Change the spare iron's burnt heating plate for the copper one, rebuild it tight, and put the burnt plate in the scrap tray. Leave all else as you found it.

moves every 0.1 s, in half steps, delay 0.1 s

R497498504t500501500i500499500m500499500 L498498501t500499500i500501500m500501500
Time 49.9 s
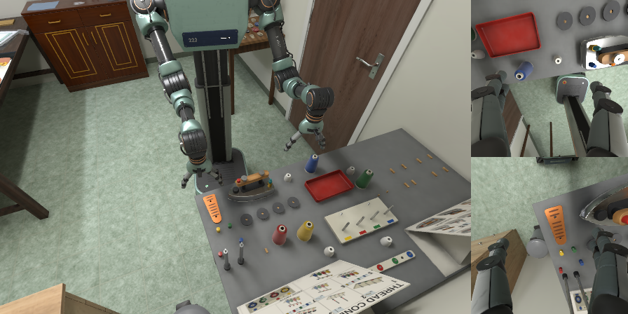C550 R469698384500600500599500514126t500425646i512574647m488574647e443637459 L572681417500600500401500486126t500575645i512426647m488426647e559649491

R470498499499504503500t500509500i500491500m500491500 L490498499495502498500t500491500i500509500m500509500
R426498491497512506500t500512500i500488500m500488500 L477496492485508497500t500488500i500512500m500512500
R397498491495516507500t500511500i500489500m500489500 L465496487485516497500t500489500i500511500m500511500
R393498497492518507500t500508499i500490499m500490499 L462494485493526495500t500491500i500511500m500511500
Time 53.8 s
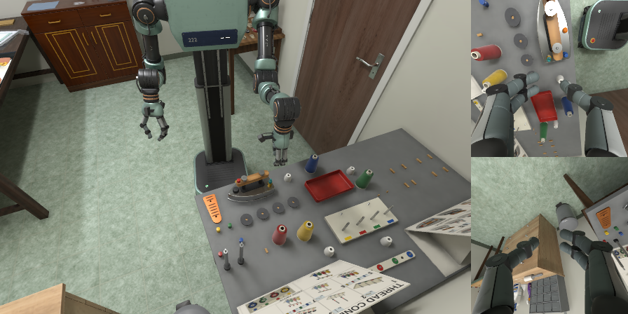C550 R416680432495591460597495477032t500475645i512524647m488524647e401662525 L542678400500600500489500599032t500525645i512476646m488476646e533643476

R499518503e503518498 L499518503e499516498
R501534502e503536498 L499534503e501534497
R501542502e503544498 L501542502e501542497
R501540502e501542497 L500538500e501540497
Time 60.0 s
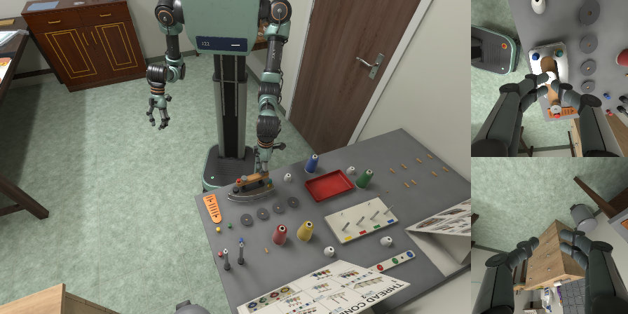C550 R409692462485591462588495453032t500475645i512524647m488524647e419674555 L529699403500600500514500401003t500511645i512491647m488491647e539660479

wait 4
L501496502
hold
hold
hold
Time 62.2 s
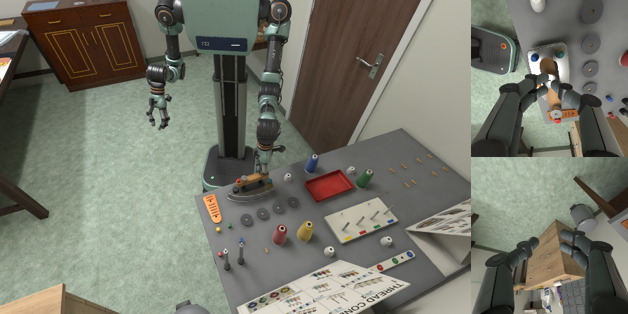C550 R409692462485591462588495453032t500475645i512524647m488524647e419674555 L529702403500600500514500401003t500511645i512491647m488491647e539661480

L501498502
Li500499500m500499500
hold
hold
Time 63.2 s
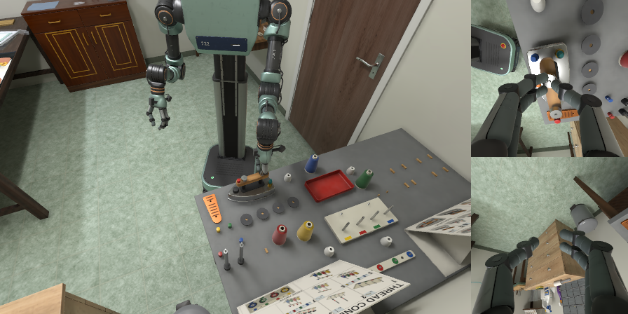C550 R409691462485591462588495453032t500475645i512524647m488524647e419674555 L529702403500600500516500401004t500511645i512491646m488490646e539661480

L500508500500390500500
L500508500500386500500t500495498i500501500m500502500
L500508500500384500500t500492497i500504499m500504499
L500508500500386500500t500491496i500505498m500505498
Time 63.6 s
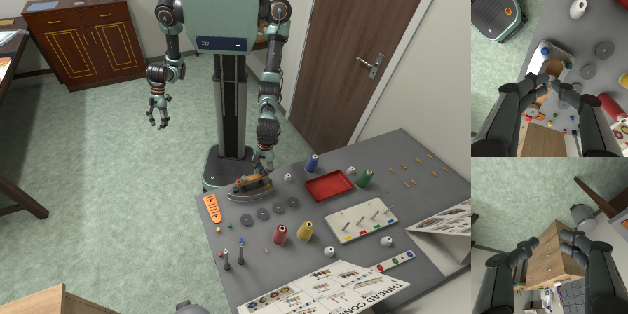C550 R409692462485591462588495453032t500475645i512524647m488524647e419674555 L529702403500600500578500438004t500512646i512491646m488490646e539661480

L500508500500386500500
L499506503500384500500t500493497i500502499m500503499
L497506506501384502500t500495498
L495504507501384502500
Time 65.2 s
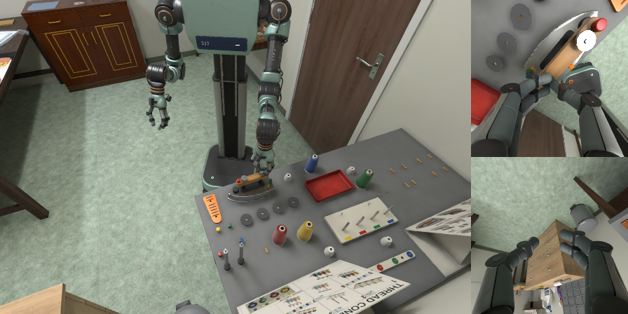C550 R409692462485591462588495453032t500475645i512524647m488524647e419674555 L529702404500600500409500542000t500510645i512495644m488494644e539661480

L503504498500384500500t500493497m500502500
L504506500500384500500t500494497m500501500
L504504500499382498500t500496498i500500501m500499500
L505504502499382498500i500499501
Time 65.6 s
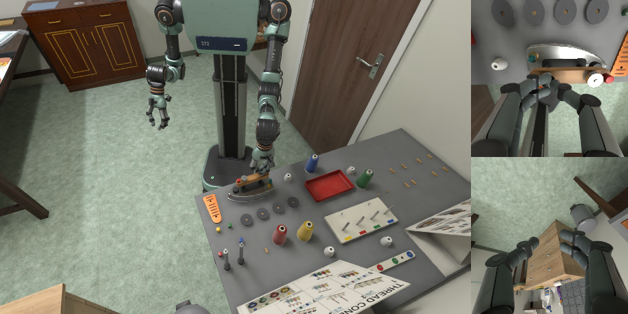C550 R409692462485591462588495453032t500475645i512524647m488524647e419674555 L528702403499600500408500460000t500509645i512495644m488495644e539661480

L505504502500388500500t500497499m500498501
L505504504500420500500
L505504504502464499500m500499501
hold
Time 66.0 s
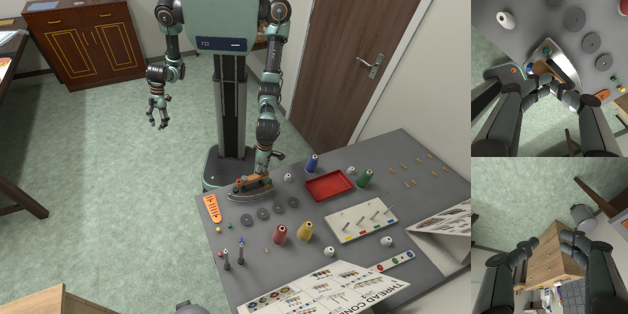C550 R409692462485591462588495453032t500475645i512524647m488524647e419674555 L529702403500600499462499408000t500509645i512496644m488494644e539661480

Li500498501
Lt500498499m500498501
L505500504i500497501
L505492504500500500500
L505490504500532500500
L503492505500578500500t500501501i500497502m500497502
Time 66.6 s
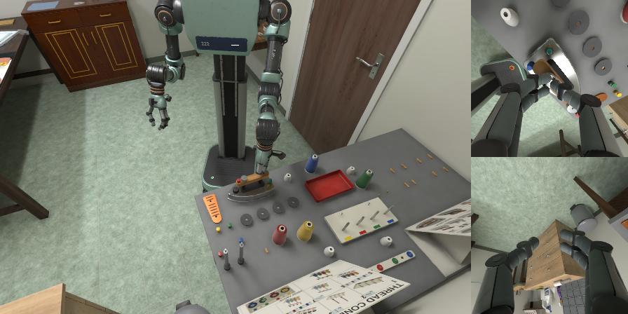C550 R409692462485591463588495453032t500475645i512524647m488524647e419674555 L529702403500600500465500406000t500510645i512494645m488493645e539661480

L500496504500606500500
L501500502500464500500i500498501
L500500500
L500498500500442500500
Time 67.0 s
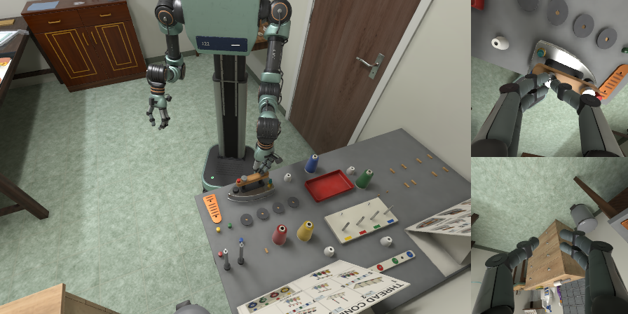C550 R409692462485591462588495453032t500475645i512524647m488524647e419674555 L529701403500600500433500426002t500510645i512491647m488491647e539661480

hold
hold
L499488503
L499480503
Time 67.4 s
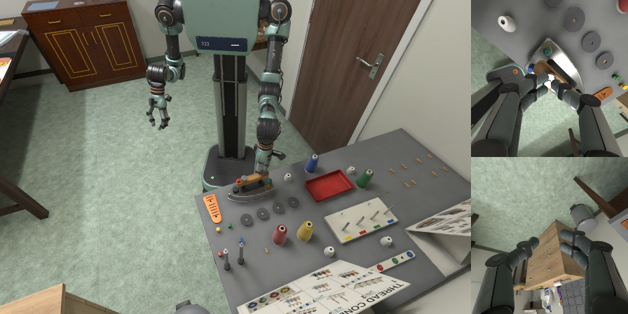C550 R409692462485591462588495453032t500475645i512524647m488524647e419674555 L529701403500600500454500411003t500510646i512491647m488490647e539661480

L501484502
L501494502
hold
hold
L501506502
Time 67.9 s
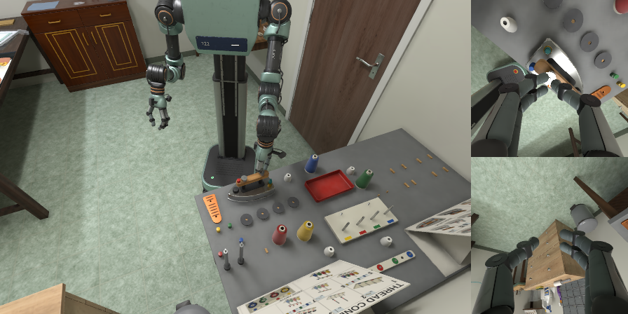C550 R409692462485591462588495453032t500475645i512524647m488524647e419674555 L529699403500600500454500411003t500510646i512491647m488490647e539660479

L501512502
L501508502
L499502503
hold
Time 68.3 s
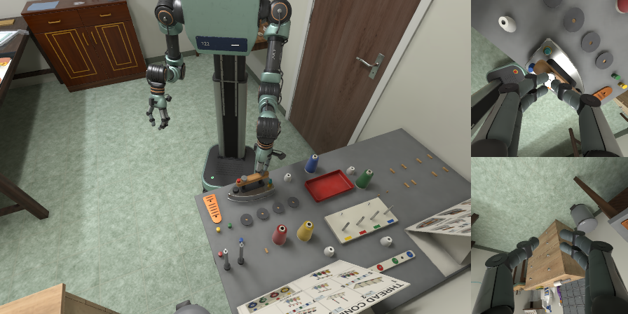C550 R409692462485591462588495453032t500475645i512524647m488524647e419674555 L529701403500600500454500411003t500510646i512491647m488490647e539661480

hold
L501498502
L501500502
L501502502
L501504502
L501506502
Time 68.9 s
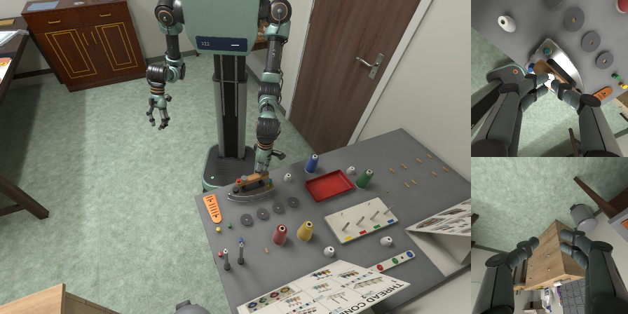C550 R409692462485591462588495453032t500475645i512524647m488524647e419674555 L529701403500600500454500411003t500510646i512491647m488490647e539661480

L501504502
L501498502
hold
hold
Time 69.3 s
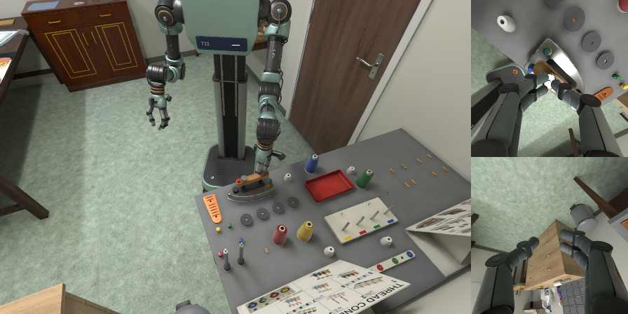C550 R409692462485591462588495453032t500475645i512524647m488524647e419674555 L529702403500600500454500411003t500511646i512491647m488490647e539661480

hold
hold
hold
L501498502500546500500
L501498502500594500500
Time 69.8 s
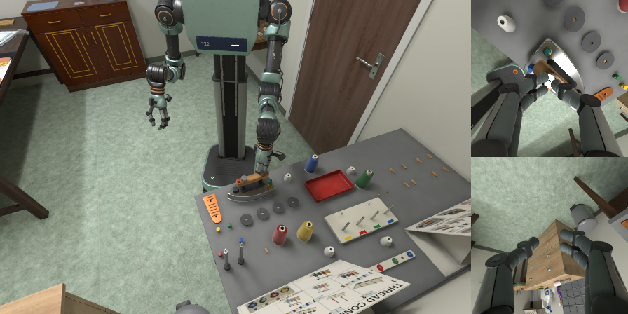C550 R409692462485591462588495453032t500475645i512524647m488524647e419674555 L529702403500600500451500413003t500511646i512491647m488490647e539661480

L501498502500614500500
L501498502500612500500
L499498503498614501500
L500498504498610501500
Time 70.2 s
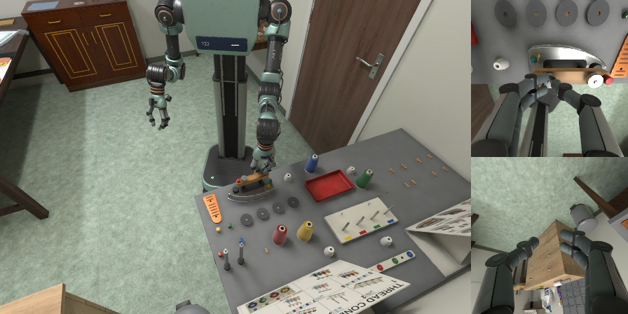C550 R409692462485591462588495453032t500475645i512524647m488524647e419674555 L529701403500600500402500478003t500511646i512491647m488490647e539661480

L502498503500614500500
L501498502500614500500
L500498500500612500500
L501498502500612500500
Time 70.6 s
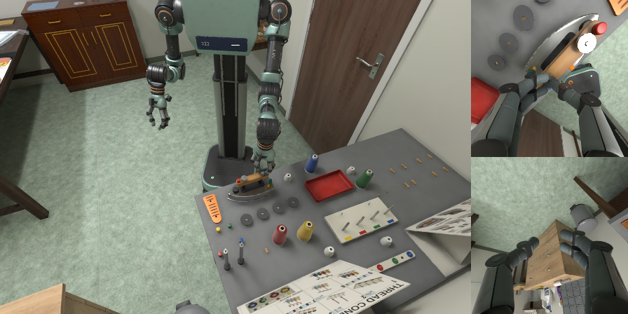C550 R409692462485591462588495453032t500475645i512524647m488524647e419674555 L529701403500600500426500567003t500511646i512491647m488490647e539661480

L501498502500612500500
L501498502500612500500
L501498502500612500500
L499498503500614500500
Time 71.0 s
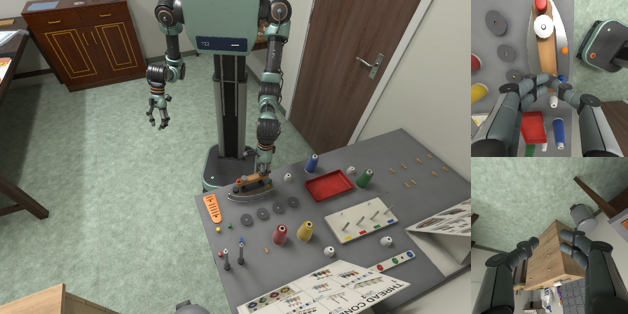C550 R409692462485591462588495453032t500475645i512524647m488524647e419674555 L529701403500600500489500599003t500511646i512491647m488490647e539661480

L499498503500612500500
L501498502498612501500
L501498502498614501500
L501498502500614500500
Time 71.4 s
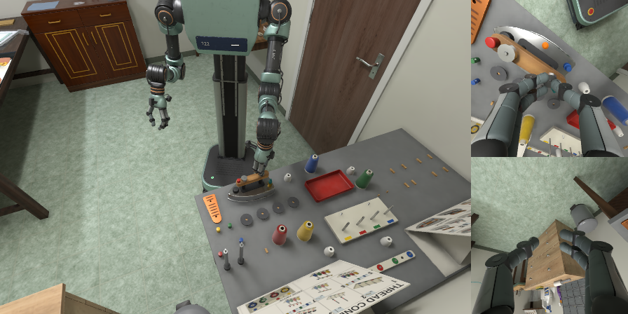C550 R409692462485591462588495453032t500475645i512524647m488524647e419674555 L529701403500600500567501574003t500511646i512491647m488490647e539661480

L501498502499614498500
L501500502499604498500
L499504503500566500500
L499508503500516500500
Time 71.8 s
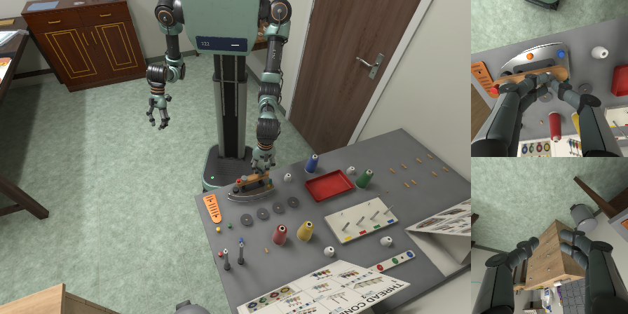C550 R409692462485591462588495453032t500475645i512524647m488524647e419674555 L529702403500600500600500502003t500510646i512491647m488491647e539661480

L501510502500456500500
L501510502501408502500
L501508502501386502500
L501508502501378502500
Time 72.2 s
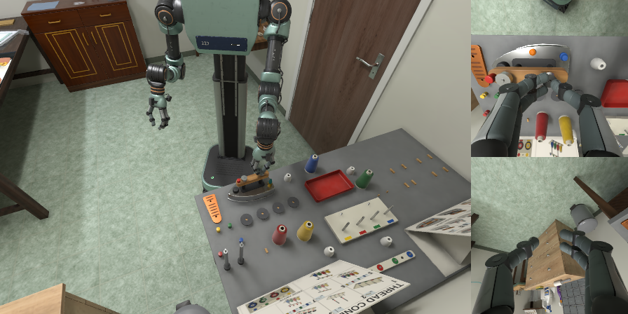C550 R409692463485591462588495453032t500475645i512524647m488524647e419674555 L529702403500600499590500543003t500510645i512491646m488490647e539661480

L499508503501378502500
L499508503501382502500
L499508503500382500500
L499508503500382500500
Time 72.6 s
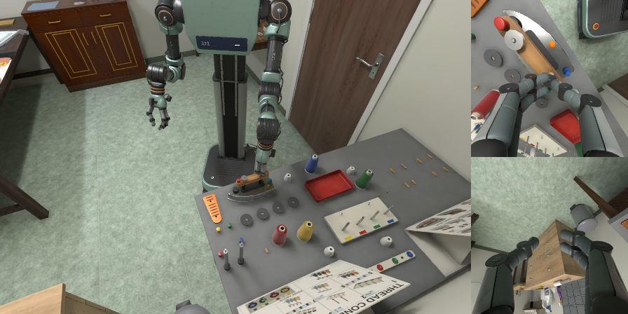C550 R409692462485591462588495453032t500475645i512524647m488524647e419674555 L529702403500600500524500597003t500511645i512491646m488491647e539661480

L499508503500382500500
L498508501499382503500
L498508501498378501500
L498508501500380500500
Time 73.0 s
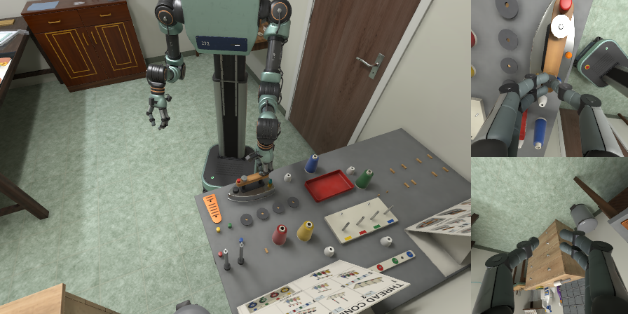C550 R409692462485591462588495453032t500475645i512524647m488524647e419674555 L529702403500600500442500582003t500510645i512491646m488491647e539661480

L498508501500380500500
L500508500498382501500
L500508500498382501500
L500508500500380500500t500501501
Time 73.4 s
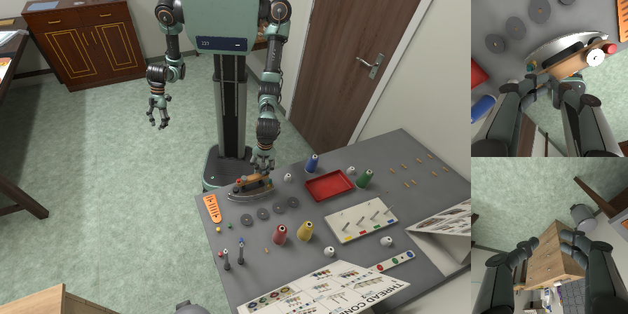C550 R409692462485591462588495453032t500475645i512524647m488524647e419674555 L529701403500600500400500508002t500510645i512491646m488490647e539661480

L500508500500382500500
L500508500498380501500t500502501m500501500
L501508502498382501500
L501508502500390500500
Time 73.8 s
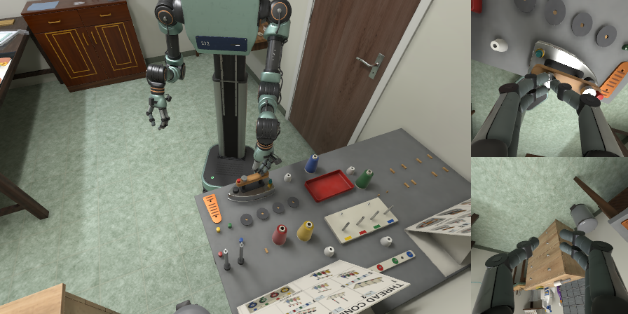C550 R409692462485591462588495453032t500475645i512524647m488524647e419674555 L529701403500600499429500429002t500509645i512491646m488490647e539661480

L501508502501428502500
L501508502500472500500t500503501
hold
L501508502500498500500
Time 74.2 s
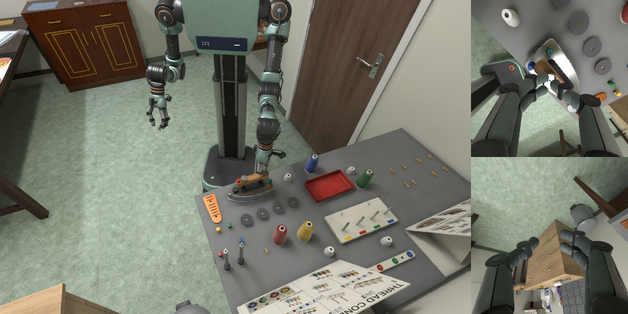C550 R409692462485591462588495453032t500475645i512524647m488524647e419674555 L529701403500600500465500406002t500510645i512491646m488490647e539661480

Lt500503501
hold
L501500502
L501494502500506500500t500503501
L500494500500546500500t500503501
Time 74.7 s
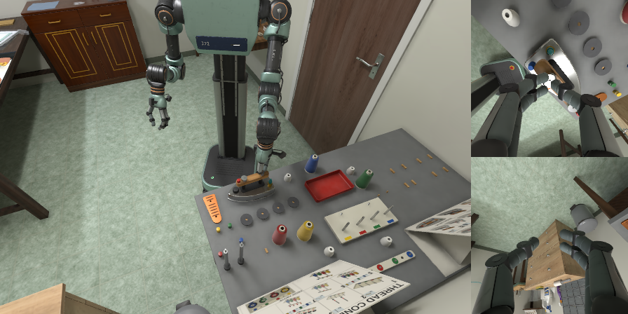C550 R409692462485591463588495453032t500475645i512524647m488524647e419674555 L529701403500600500463500407004t500512646i512491646m488491647e539661480

L501494502500590500500t500500501
L500496504500610500500t500498500
L500496504500612500500t500498499
L501498502500614500500
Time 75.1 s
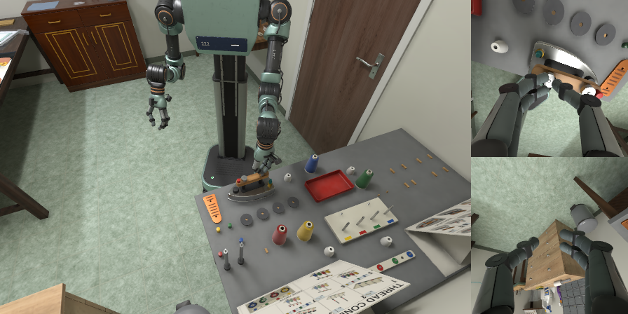C550 R409692462485591462588495453032t500475645i512524647m488524647e419674555 L529701403500600500415500447004t500512646i512491646m488491647e539661480

L500498500500614500500
L501500502500612500500
L501498502500616500500
L501498502500614500500
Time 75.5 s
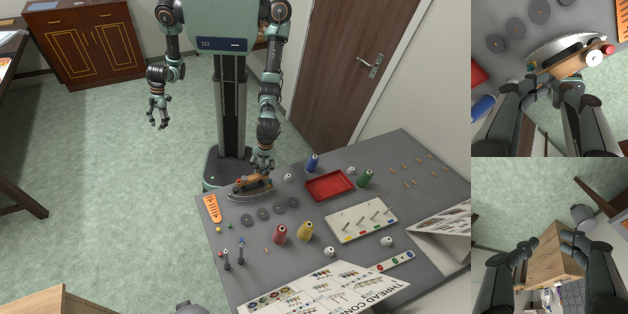C550 R409692462485591462588495453032t500475645i512524647m488524647e419674555 L529701403500600500408500539003t500511645i512491646m488491647e539661480

L501498502500616500500
L499498503498614501500
L499498503498614501500
L501498502500614500500
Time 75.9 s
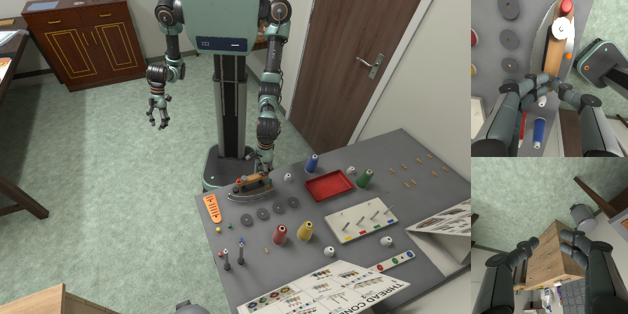C550 R409692462485591462588495453032t500475645i512524647m488524647e419674555 L529701403500600500460500592003t500511645i512491646m488491647e539661480

L501498502500612500500
L501498502500614500500
L501500502500614500500
L501498502499612498500
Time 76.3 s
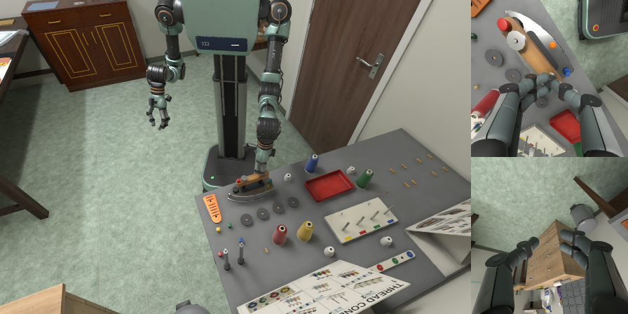C550 R409692462485591462588495453032t500475645i512524647m488524647e419674555 L529701403500600500551500586003t500511645i512491646m488491647e539661480

L501498502499616498500
L499498503500616500500
L499498503500614500500
L501498502500614500500
